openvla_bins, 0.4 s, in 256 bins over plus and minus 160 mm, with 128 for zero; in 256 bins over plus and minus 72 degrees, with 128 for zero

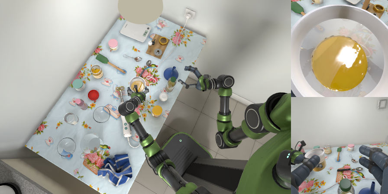R 225 -129 1046, -88 -44 19, 48 -83 28, 72, tips 0 -45 145, 12 44 147, -12 44 147. L -52 -58 1194, -7 -50 86, 99 -12 1, 81, tips 0 50 145, 12 -48 147, -12 -48 147. Base. Camera 1264, 3 -30 -95

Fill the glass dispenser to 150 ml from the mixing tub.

126 127 129 128 128 128 146 128 128 128 128 128 128 128 128 128 127 128 129 128 128 128 134 128 128 128 128 128 128 128 128 128 186 147 132
